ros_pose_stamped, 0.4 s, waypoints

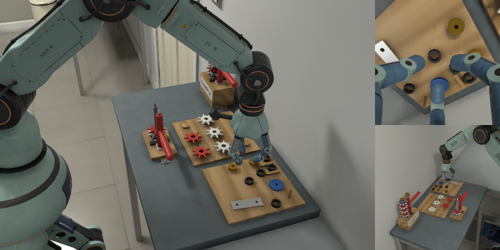R 531 -175 95, 0 0 -100, 91 42 0, 35, tips 0 -25 146, 22 13 147, -22 13 146. Base. Camera 172 -846 771, 23 76 -61, 96 -29 0
pose: {position: {x: 0.5313, y: -0.1748, z: 0.0948}, orientation: {x: -0.538, y: -0.843, z: -0.003, w: 0.000}}
gripper: {position: 0.0345}
thumb: {thumb_x: 0.0000, thumb_y: -0.0249, thumb_z: 0.1465}
index: {index_x: 0.0221, index_y: 0.0126, index_z: 0.1467}
middle: {middle_x: -0.0220, middle_y: 0.0127, middle_z: 0.1463}
base: {forward: 0.0000, left: 0.0000, turn_left: 0.000}

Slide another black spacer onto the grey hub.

pose: {position: {x: 0.5434, y: -0.1902, z: 0.0451}, orientation: {x: -0.535, y: -0.845, z: -0.002, w: -0.004}}
gripper: {position: 0.0349}
thumb: {thumb_x: 0.0000, thumb_y: -0.0248, thumb_z: 0.1465}
index: {index_x: 0.0220, index_y: 0.0130, index_z: 0.1467}
middle: {middle_x: -0.0222, middle_y: 0.0130, middle_z: 0.1467}
base: {forward: -0.0001, left: 0.0001, turn_left: 0.000}
